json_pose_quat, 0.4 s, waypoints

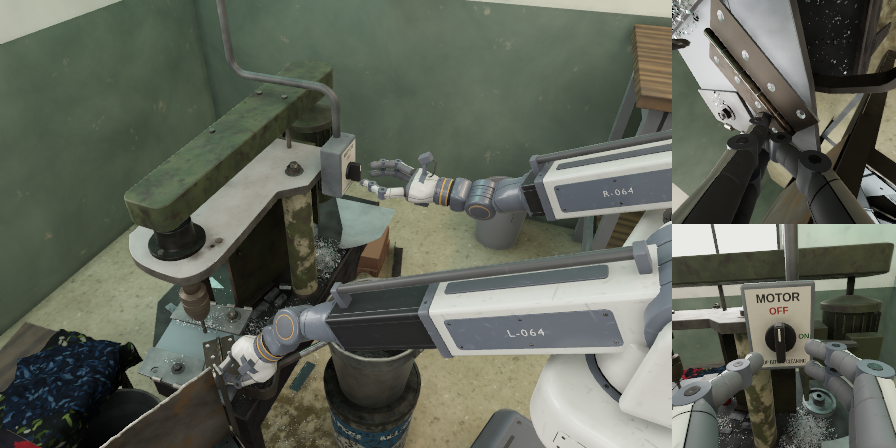R 654 -52 946, 95 31 -1, 31 -95 0, 39, tips 0 -29 145, 12 28 146, -12 28 146. L 648 423 698, 51 43 -75, -81 -6 -59, 0, tips 0 -18 141, 12 -22 158, -12 -20 157. Camera 94 671 1550, 53 -57 -63, -74 -67 -3
{"right": {"position": [0.654, -0.052, 0.946], "rotation": [0.109, -0.702, -0.110, -0.695], "gripper": 0.039, "thumb": [0.000, -0.029, 0.145], "index": [0.012, 0.028, 0.146], "middle": [-0.012, 0.028, 0.146]}, "left": {"position": [0.648, 0.423, 0.698], "rotation": [0.350, -0.725, 0.589, -0.067], "gripper": 0.000, "thumb": [0.000, -0.018, 0.141], "index": [0.012, -0.022, 0.158], "middle": [-0.012, -0.020, 0.157]}}

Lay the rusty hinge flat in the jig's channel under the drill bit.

{"right": {"position": [0.654, -0.051, 0.945], "gripper": 0.040}, "left": {"position": [0.640, 0.406, 0.695], "rotation": [0.348, -0.726, 0.590, -0.065], "thumb": [0.000, -0.034, 0.127], "index": [0.012, -0.012, 0.157], "middle": [-0.012, -0.015, 0.155]}}
